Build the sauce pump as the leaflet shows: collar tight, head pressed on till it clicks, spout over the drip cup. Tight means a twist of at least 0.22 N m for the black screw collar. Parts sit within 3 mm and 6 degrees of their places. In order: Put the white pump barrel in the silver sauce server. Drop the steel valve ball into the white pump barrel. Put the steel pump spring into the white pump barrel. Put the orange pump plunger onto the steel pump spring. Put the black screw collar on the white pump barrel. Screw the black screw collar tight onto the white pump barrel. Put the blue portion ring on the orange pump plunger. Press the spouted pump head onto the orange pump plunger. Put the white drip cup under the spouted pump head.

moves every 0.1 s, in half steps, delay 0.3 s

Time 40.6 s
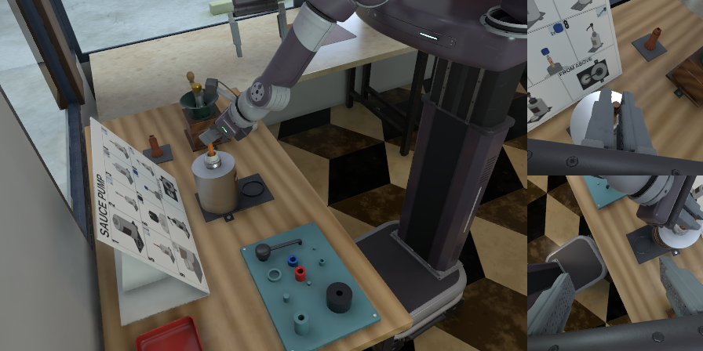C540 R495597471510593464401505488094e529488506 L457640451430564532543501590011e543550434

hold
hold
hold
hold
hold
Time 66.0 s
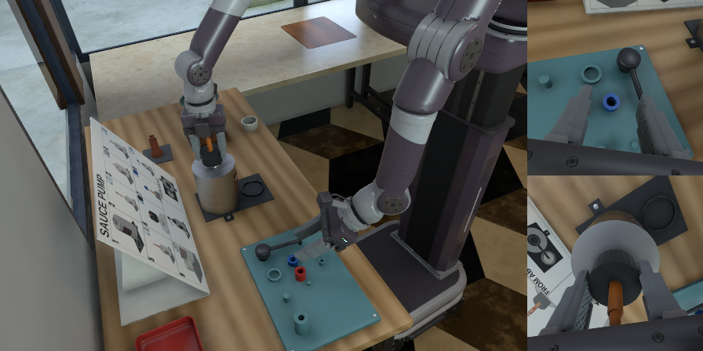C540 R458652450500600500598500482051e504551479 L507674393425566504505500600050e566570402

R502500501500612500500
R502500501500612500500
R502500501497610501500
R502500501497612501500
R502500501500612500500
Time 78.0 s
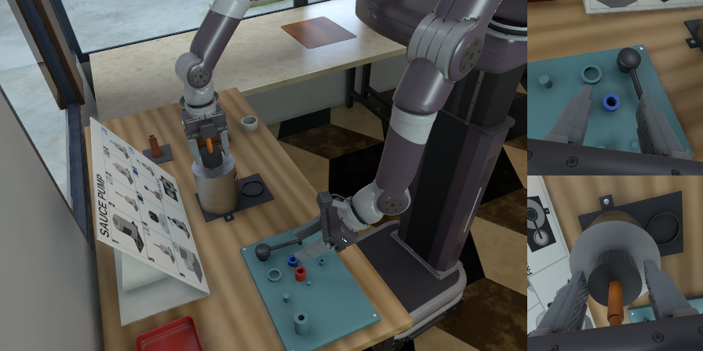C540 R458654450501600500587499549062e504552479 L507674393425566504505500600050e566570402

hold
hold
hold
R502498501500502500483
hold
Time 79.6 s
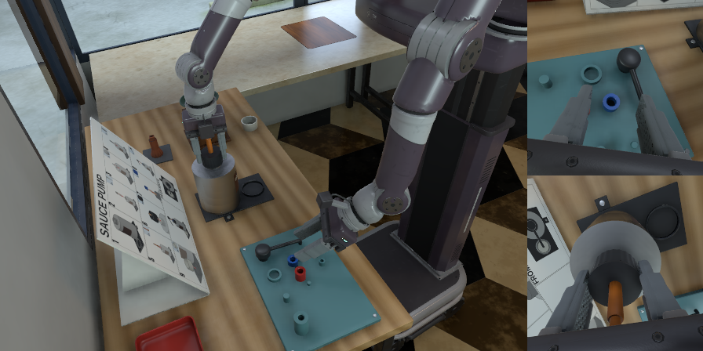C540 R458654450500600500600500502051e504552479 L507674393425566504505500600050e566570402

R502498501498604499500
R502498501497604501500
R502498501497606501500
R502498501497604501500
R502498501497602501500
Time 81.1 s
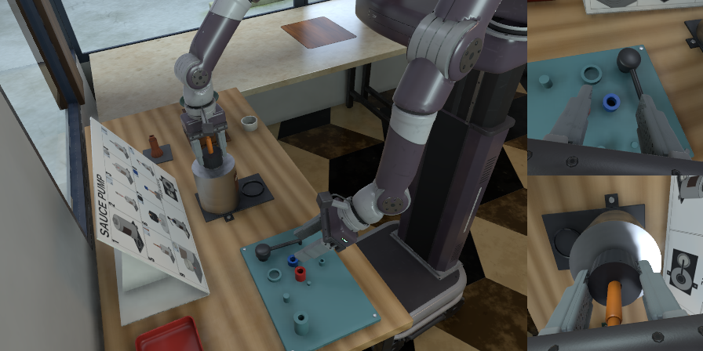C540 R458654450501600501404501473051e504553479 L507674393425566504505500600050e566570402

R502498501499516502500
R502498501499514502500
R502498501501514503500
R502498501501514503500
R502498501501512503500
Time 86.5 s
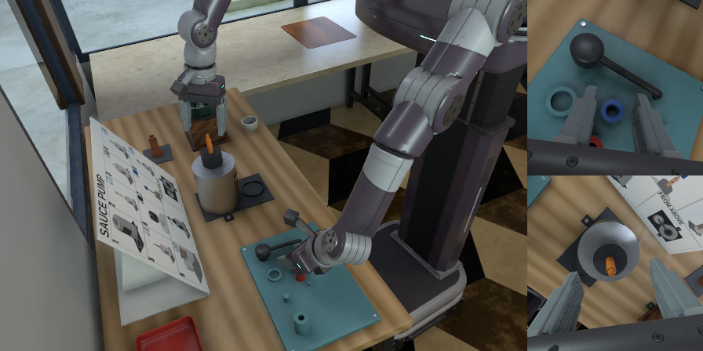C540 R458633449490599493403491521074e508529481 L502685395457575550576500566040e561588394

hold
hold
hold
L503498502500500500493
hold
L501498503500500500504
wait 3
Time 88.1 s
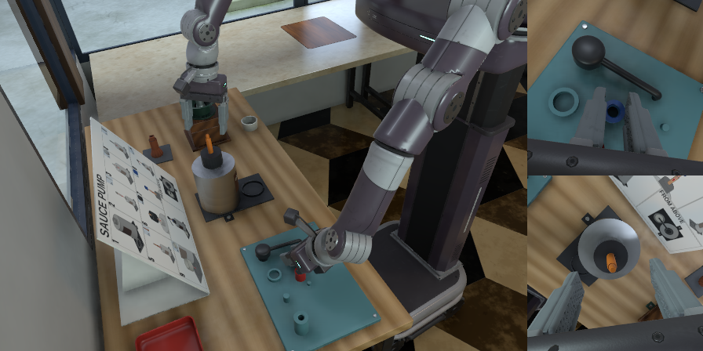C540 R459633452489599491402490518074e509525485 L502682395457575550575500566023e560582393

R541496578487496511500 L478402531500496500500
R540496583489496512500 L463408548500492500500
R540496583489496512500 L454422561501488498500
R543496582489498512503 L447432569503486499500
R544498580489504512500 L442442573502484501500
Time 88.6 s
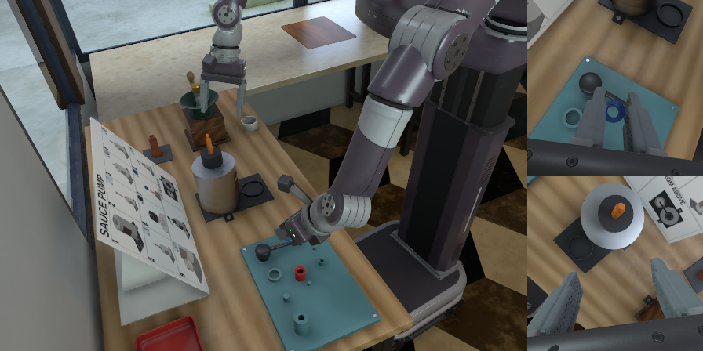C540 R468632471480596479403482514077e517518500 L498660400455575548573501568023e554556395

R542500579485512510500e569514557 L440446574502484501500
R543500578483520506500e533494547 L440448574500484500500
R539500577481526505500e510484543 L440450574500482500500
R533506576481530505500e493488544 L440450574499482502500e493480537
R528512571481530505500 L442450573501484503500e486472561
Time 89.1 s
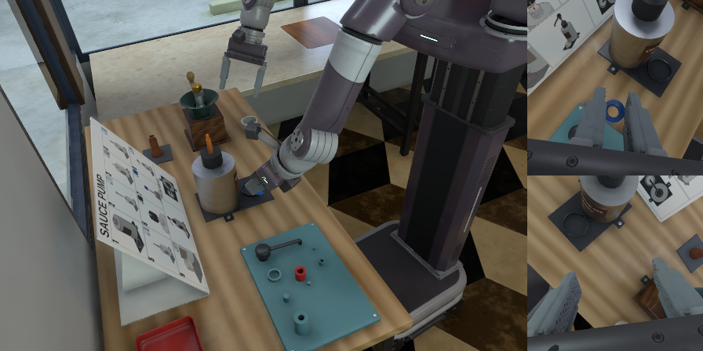C540 R479631493468589468406474522080e535521518 L483644418449576542563499578023e548542411

R523520568483530506500 L442448573499482502500
R521530565481530505500e481526549 L443452576500482500500
R512536560481532505500e471538555 L445466572502486501500
R507546557481532505503e467550557 L449486565502490501500
R499554550481530505500e466564559 L463504545500494500500
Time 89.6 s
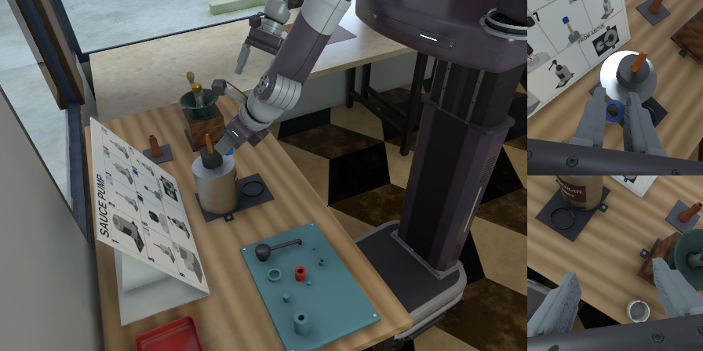C540 R486634512453581463418475551080e534523531 L466632438443576532549500587023e543534428

R495560545481530505500 L481510526
R491566543481532505500 L495508509501498503500
R489570540481530505500
R489574540481530505500
R488572541481530505500
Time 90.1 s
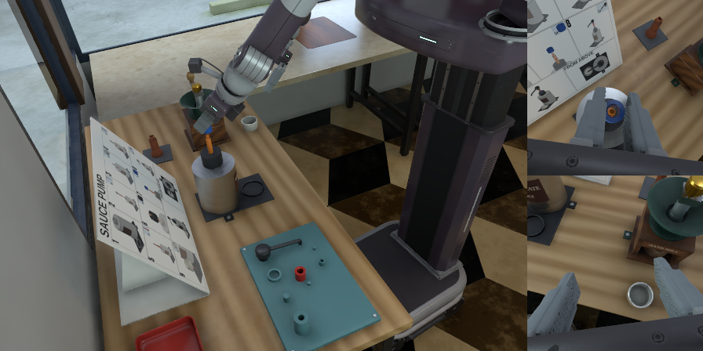C540 R485649527440571465437484576083e527540545 L456630451441576528543500590023e540538436

R488568537481530505500
R491560532484526504500
R494542522489518503500
R498526512495512501500
R502512504497506501500
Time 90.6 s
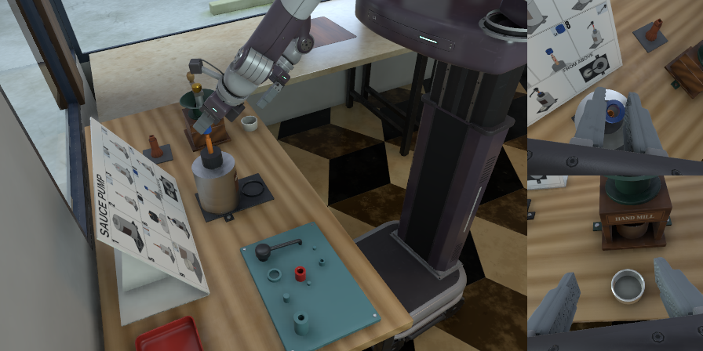C540 R481668538427562471460497592083e527564553 L456631451440575528543500590023e540538436

R503502499
hold
hold
hold
hold
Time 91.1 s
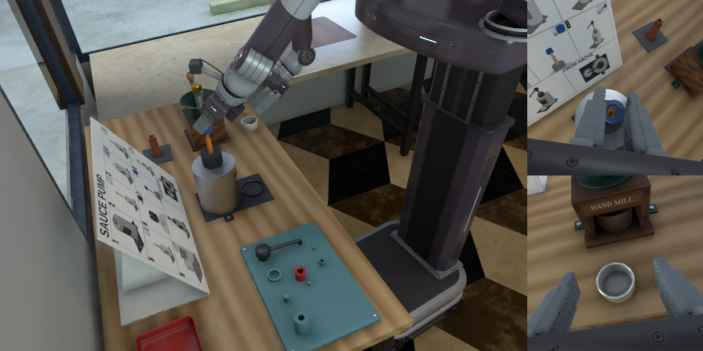C540 R480673540425560473467500594083e528569554 L456631451440575528543500590023e540538436

hold
R502498497 L504498498
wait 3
L504504500
L504512500
L505518499
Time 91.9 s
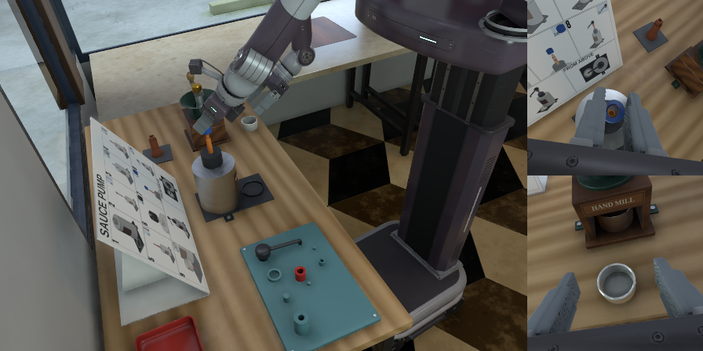C540 R480673540425560473467500594083e528569553 L456631451440575528543500590023e540538435

L504520498
L503522499
L503524499
L503536499
L503544499
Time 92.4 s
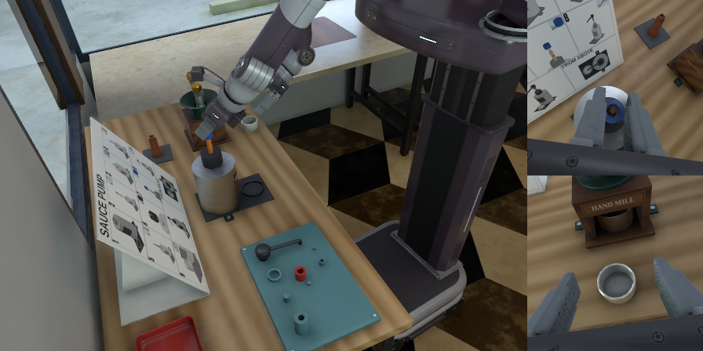C540 R480673540425560473467500594083e528569553 L456636451441575528543500590023e539543435

L503536499
L503522499
L503510499
hold
hold
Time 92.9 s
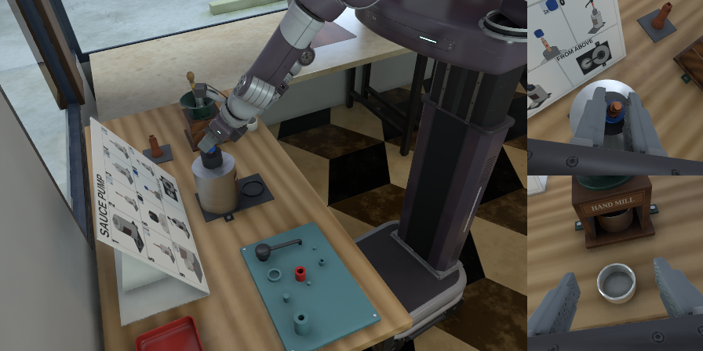C540 R480673540425560473467500594083e528569553 L456645451441575528543500590023e539552435

L504498500500500500521
hold
hold
hold
hold
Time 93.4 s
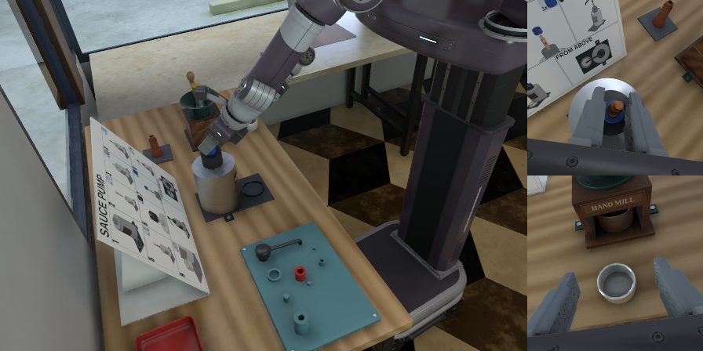C540 R480673540425560473467500594083e528569553 L456646451441575528543500590044e539552436

hold
L510490494
L520482489
L538472478
L552468465500500500505
L557486445501500503500
L556512430502498504504
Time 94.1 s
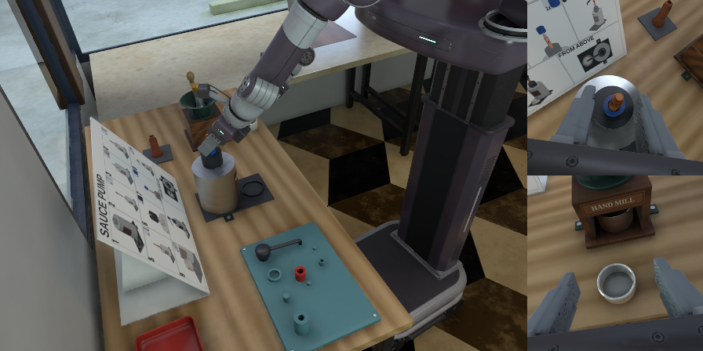C540 R480673540425560473467500594083e528569553 L460643448440575528543500590044e541547434

L550532420503498506500
L545538417503498506504
L545542417503498506500
L543542421503496506503
L543544421503496506500
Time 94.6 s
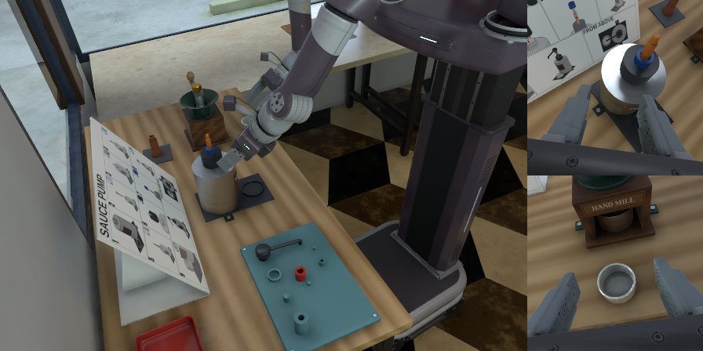C540 R480673540425560473467500594083e528569553 L473646431437572529542500591057e549548423

L544548424503498506500
L541550424502498508500
L540552426501496507500
L538548434501496505500
L533544443502498504503
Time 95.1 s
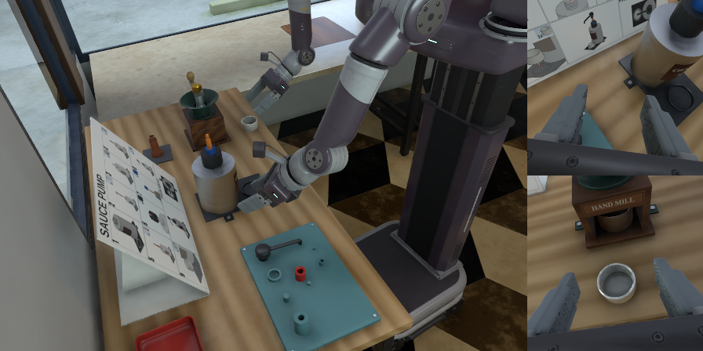C540 R480673540425560473467500594083e528569553 L484659410432567530540500592060e556561408

L524532458501498503500
L515520474
L509508489
hold
hold
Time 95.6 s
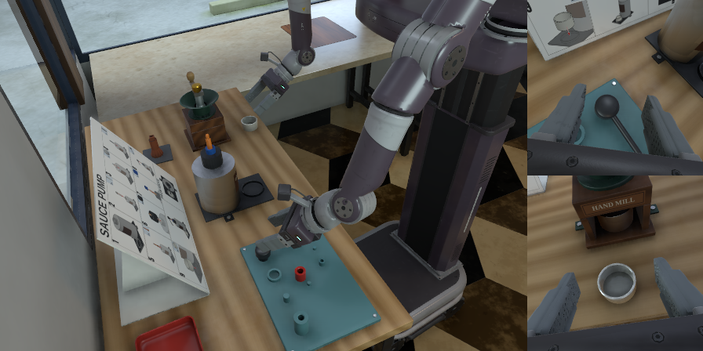C540 R480673540425560473467500594083e528569553 L491669397429564530538500592063e561572400

hold
hold
hold
L495508501500500500497
L487522506500500500493
L481540510
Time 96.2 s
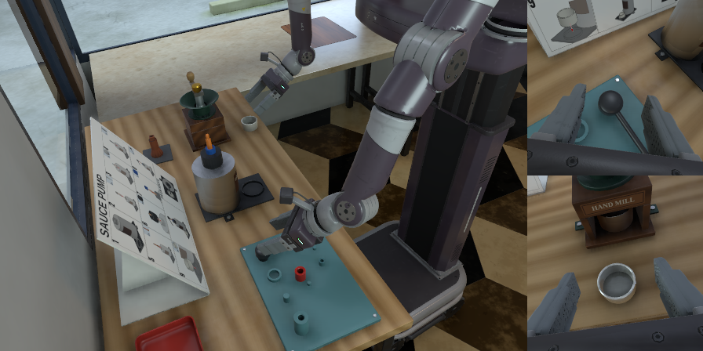C540 R480673540425560473467500594083e528569553 L491669397429564529538500593063e561573400

L477550508
L483544506
L492530502
L500514500
L502506501
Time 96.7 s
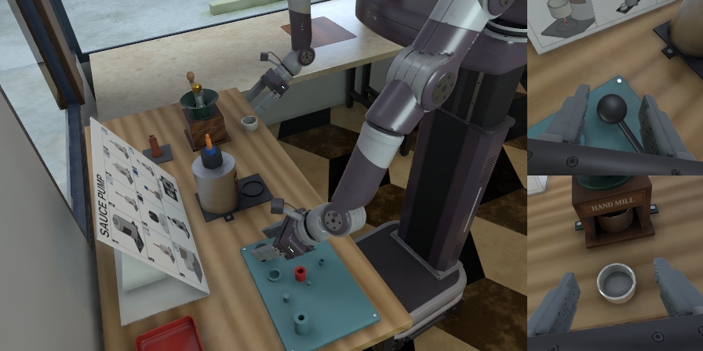C540 R480673540425560473467500594083e528569553 L486680399429564530538499592056e560585402

hold
hold
hold
L503498499502500501470
hold
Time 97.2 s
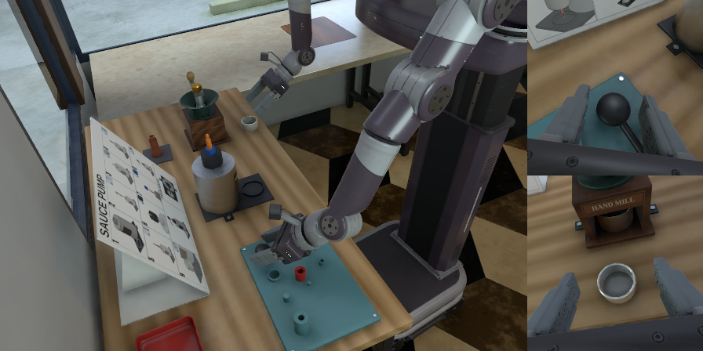C540 R480673540425560473467500594083e528569553 L485682399429564529538500593056e560588403

hold
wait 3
L503488499
L503476499
L502460501
L500446504500500500500
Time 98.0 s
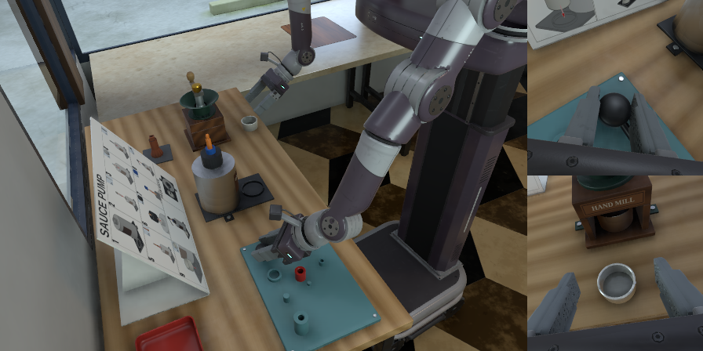C540 R480673540425560473467500594083e528569553 L485682399429564530538499593034e560588403

L497424510
L493406517
L484400532
L476406546501502498500
L468416560502502497500
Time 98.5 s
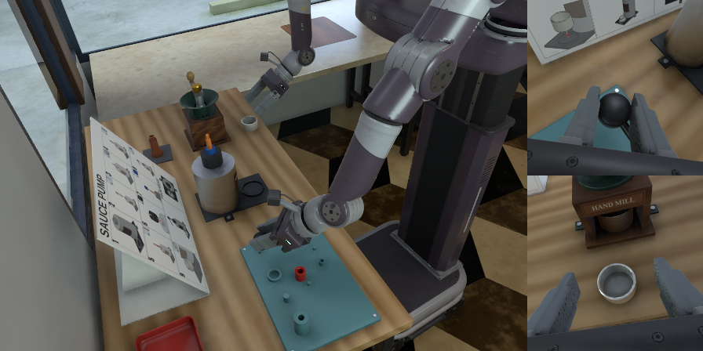C540 R480673540425560473467500594083e528569553 L485668400428564528537500593035e558569403

L461424572504502498500
L460432578504502498500
L458438582503502495500
L458438582
L458440582502500497500
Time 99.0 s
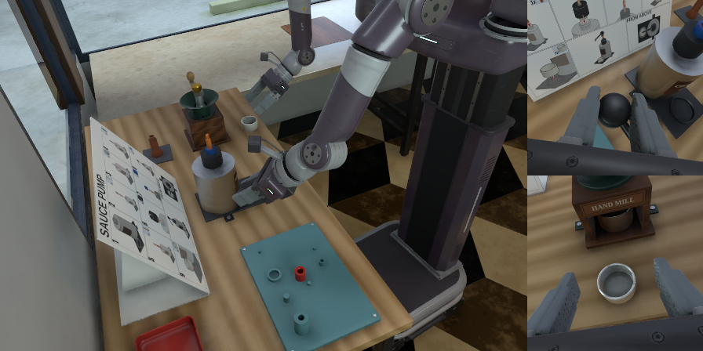C540 R480673540425560473467500594083e528569553 L476645414430565529537498593035e553549413

L459440580504500498500
L457442579504502498500
L458458577502502497500
L464478572
L473496551
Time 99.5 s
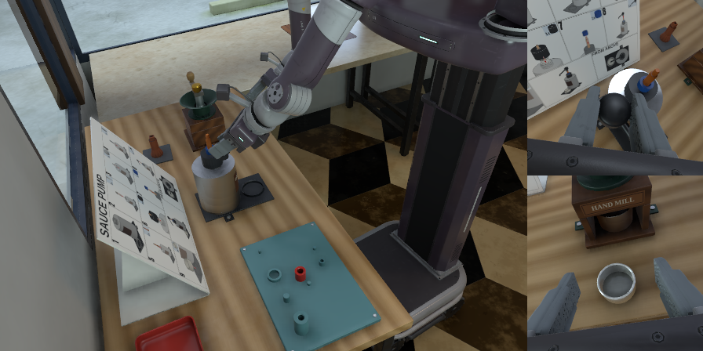C540 R480673540425560473467500594083e528569553 L464630436432567531537495593035e548538427

L485508531502500501500
L498508512
hold
hold
hold
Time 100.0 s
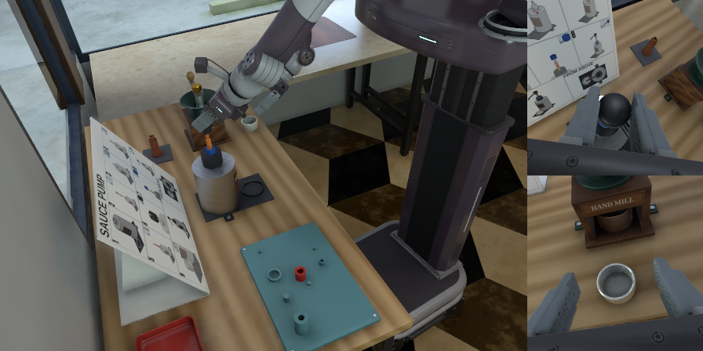C540 R480673540425560473467500594083e528569553 L456627450434568532538494592035e544540434

L503506499
L501512498
L503514499
L503514499
L504514500
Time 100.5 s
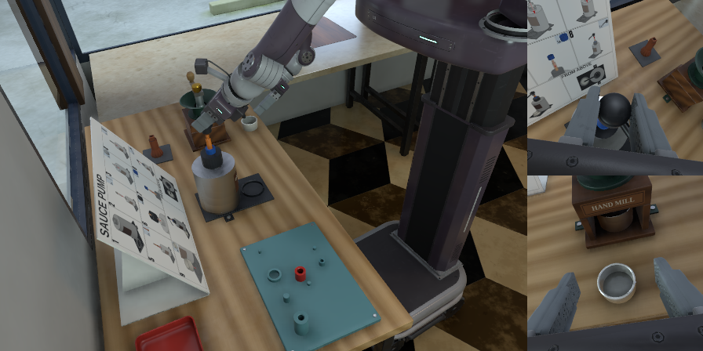C540 R480673540425560473467500594083e528569553 L456629450434568532538494592035e544541434

L505516499
L505520499
L505524499
L505528499
L505530499
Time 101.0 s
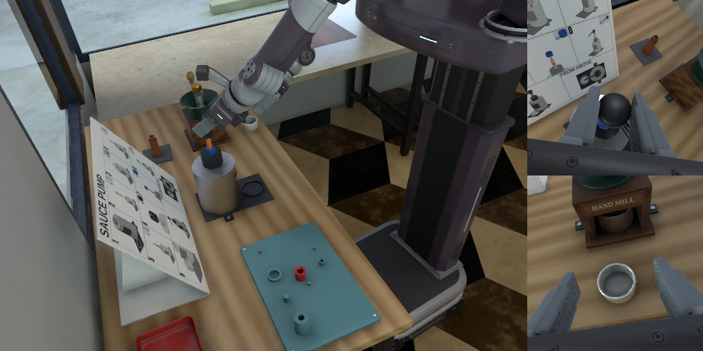C540 R480673540425560473467500594083e528569553 L456631450433567532538494592035e544544434

L505526499
hold
L507518499
L507510499
L505500499
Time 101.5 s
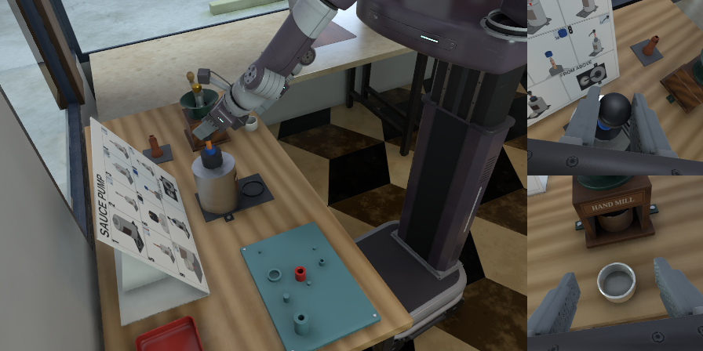C540 R481673540425560473467500594083e528569553 L456633450432566532538494592034e544546434

L505488499
L505480499
L504476500
hold
L504492500
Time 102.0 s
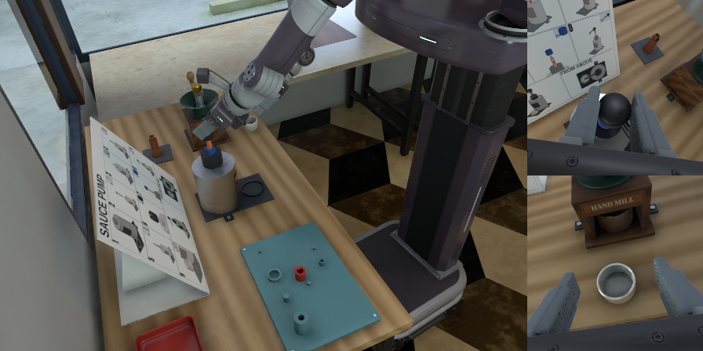C540 R480673540425560473467500594083e528569553 L456631450434568532538494592034e544543434

hold
hold
hold
L504500500
L503506499
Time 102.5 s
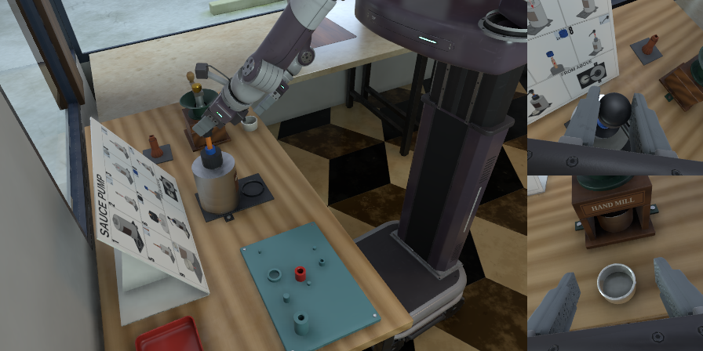C540 R480673540425560473467500594083e528569553 L456630450434568532538494592034e544542434

L505514499
L505516499
L504510498
L503504499500500500520
hold
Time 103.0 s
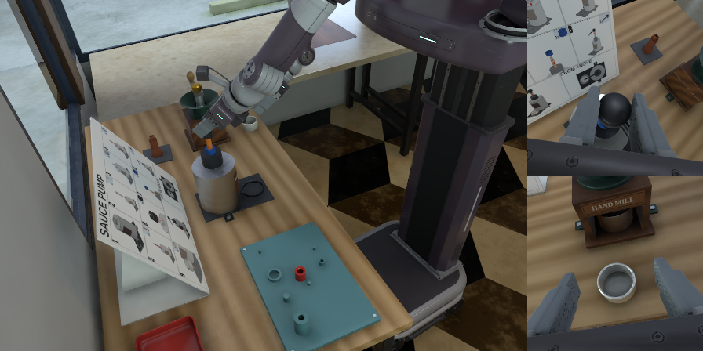C540 R480673540425560473467500594083e528569553 L456632450433567532538494592034e544544434

hold
hold
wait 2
R498510496500500500496 L506486497
R493524492500500500492 L512472495
R486542488 L528456491
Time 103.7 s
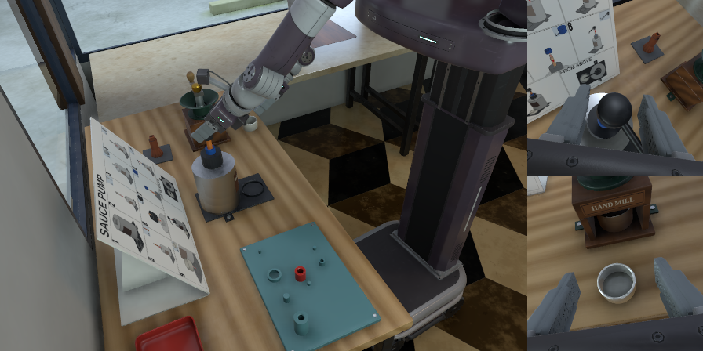C540 R480673540425560473467500594083e528569553 L456633450434568532538494592054e544545434

R483554486 L547444486
R488546489e510552474 L571448481e519460495
R497530494 L589460477
R501514498 L600466474
R503504499500500500475 L601468477
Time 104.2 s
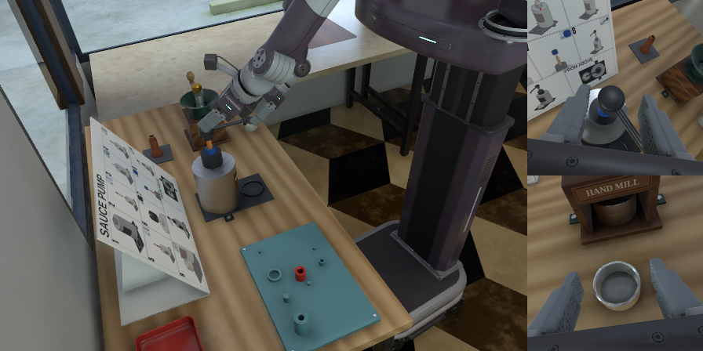C540 R476684537425560473467501594075e527581549 L465622447433567532538494592054e551532432

L593472477
L580476481
L559484485
L537490491
R500498500502500501495 L518496496
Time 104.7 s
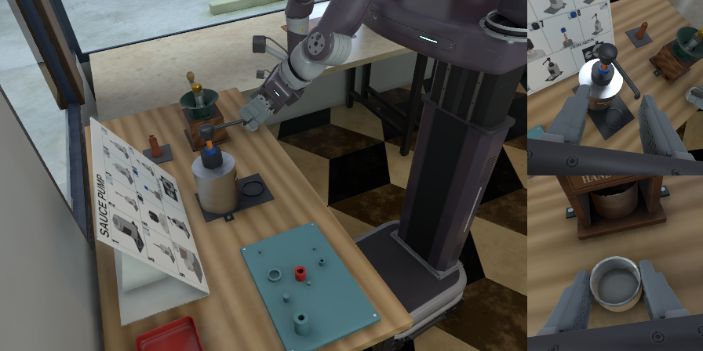C540 R476686537425560473467501594053e528583548 L490614441433567532538494593054e567518430

hold
hold
L504498498
R503496499
R503486499
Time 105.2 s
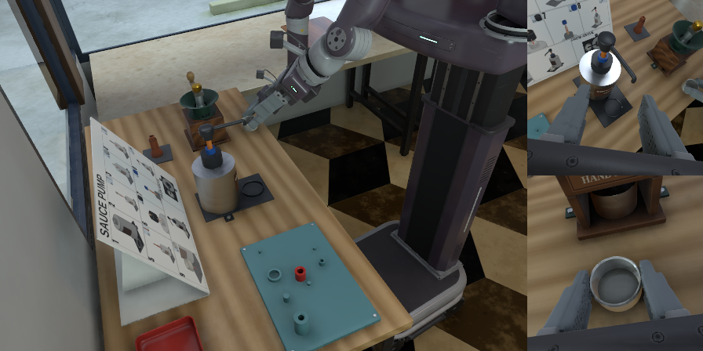C540 R476686537425560473467500594053e528583548 L494613441433567532538494592054e570516429

R504472493500496500500 L503498499
R504466472500484500500
R504466445500476500500
R506476416500476500500
R505486395499478502500e491492439
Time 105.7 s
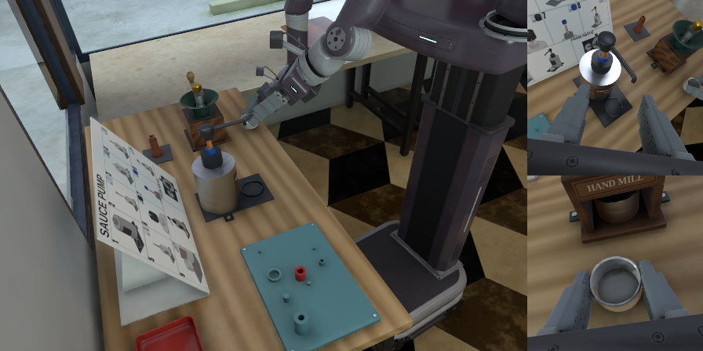C540 R476682535426560470462500593053e527578548 L494613440434568532538494592054e570516429

R506494384497480501500e495500428
R506496384497482501500
R509498383499482502500
R508496385499482502500
R510496386497482501500
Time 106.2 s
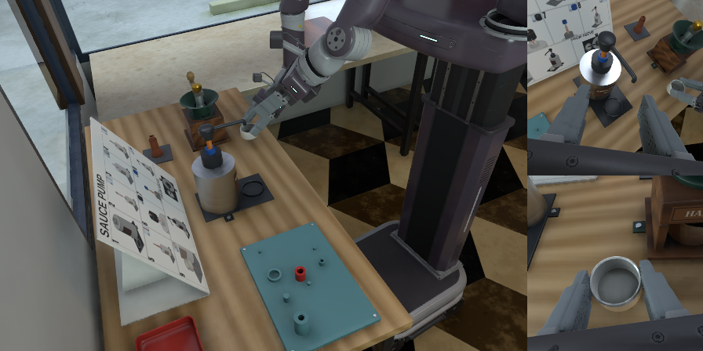C540 R477679508434561456445500584053e524575532 L494613440434568532538493592054e570516429

R509498383497484501500
R509500383500484500500
R508500385500484500500
R509500392500486500500e519512439
R508502405497488501500
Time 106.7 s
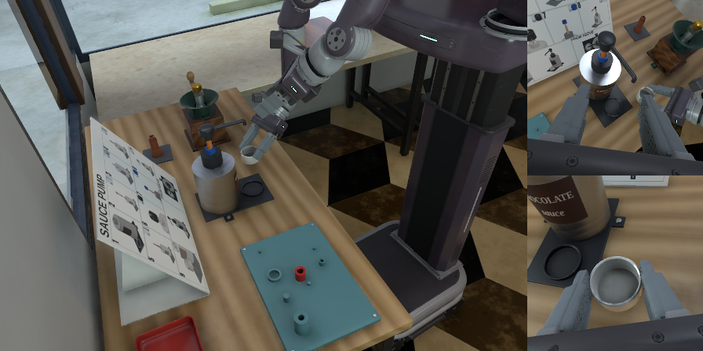C540 R478679478441560447433500575053e523576511 L494613440434568532538494592054e570516429

R507506435497490501500e517520470 Le498500499
R505510464
R503508486500498500500
hold
hold
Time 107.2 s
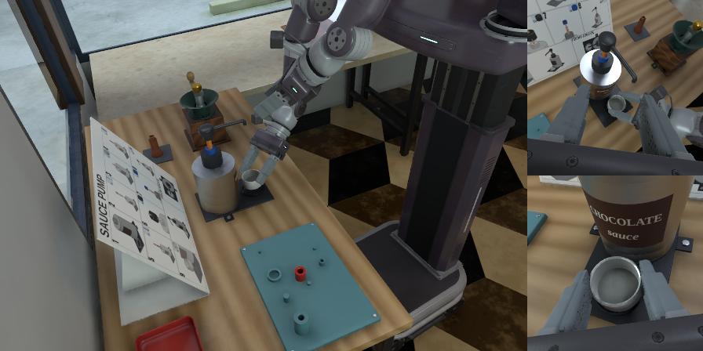C540 R480681458446560441427500568053e527580500 L494613440434568532538493592054e570516429

hold
R502498501
hold
R499498502
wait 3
R502504504
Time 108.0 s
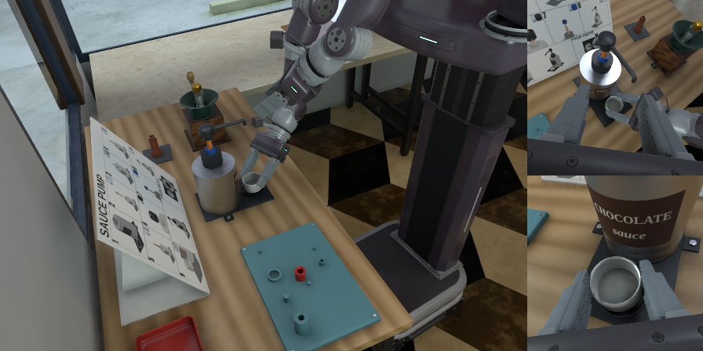C540 R480682457446560441426500568053e527580500 L494613440434568532538493592054e570516429

R503510506
R503512506
R502512504
hold
hold
hold
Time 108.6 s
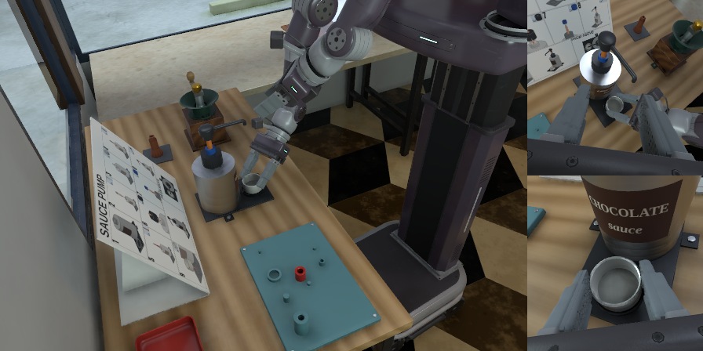C540 R480684458446560441426500568053e527583501 L494613440434568532538494592054e570516429

hold
R502500501500500500512
hold
R502498501
hold
R503498502
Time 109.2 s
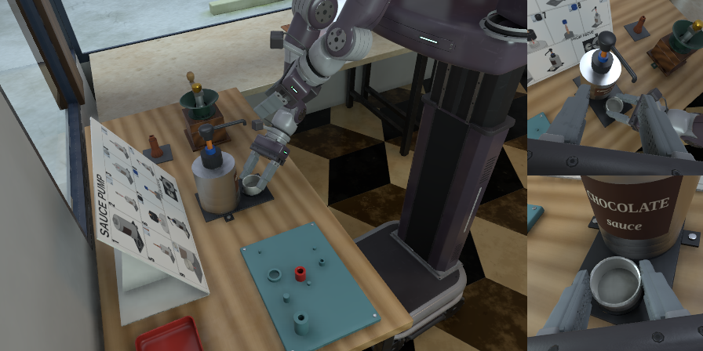C540 R480685458446560441426500568065e527584501 L494613440434568532538493592054e570516429

R508494507
R516490516
R529482530
R541472542501498498500
R545454546504494498500
